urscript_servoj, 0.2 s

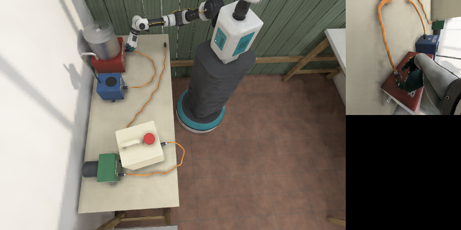R joints 14 47 84 66 -62 -95, 522 -502 898, 53 -37 -76, 33 92 -22, 21, tips 15 22 124, 15 72 126, 6 44 74, -10 40 66, -22 39 59. Torso joints 396. Base. Camera 685 547 2021, -18 -31 -93, -89 46 2
servoj([0.2490, 0.8131, 1.4662, 1.1482, -1.0802, -1.6644])
rq_move(200)
set_thumb([0.015, 0.022, 0.124])
set_index([0.015, 0.072, 0.126])
set_middle([0.006, 0.044, 0.074])
set_ring([-0.010, 0.040, 0.066])
set_little([-0.022, 0.039, 0.059])
set_torso([0.396])
set_base([0.000, 0.000, 0.0000])

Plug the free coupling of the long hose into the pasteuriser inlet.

servoj([0.0906, 0.8966, 1.6706, 1.0559, -0.9847, -1.3567])
rq_move(194)
set_thumb([0.015, 0.020, 0.124])
set_index([0.015, 0.073, 0.126])
set_middle([0.006, 0.043, 0.074])
set_ring([-0.010, 0.041, 0.066])
set_base([0.000, 0.000, 0.0001])
